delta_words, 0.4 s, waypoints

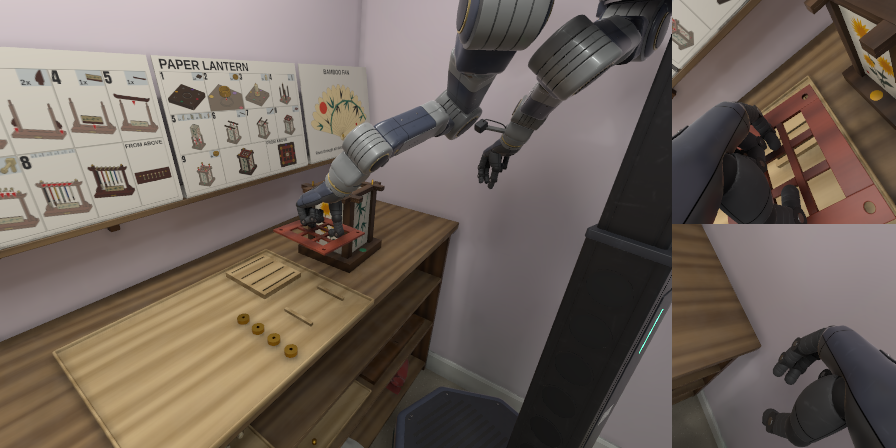R 457 280 947, 0 100 0, 3 0 100, 34, tips 15 23 125, 24 71 126, 6 71 125, -10 40 67, -21 39 60. L -23 326 662, 0 100 0, 80 0 -61, 24, tips 16 -19 107, 17 -73 107, 6 -44 63, -10 -41 57, -22 -41 51. Base. Camera 498, 1 41 91, 100 -3 0

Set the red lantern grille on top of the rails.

R right 0 tipaway 0 open 1t500500500i500500500m500500500r500500500l500500499 L right 20 up 70 away 70 cw 1 close 14t501493498i501506498m500500500r499499499l500500500 B500500500
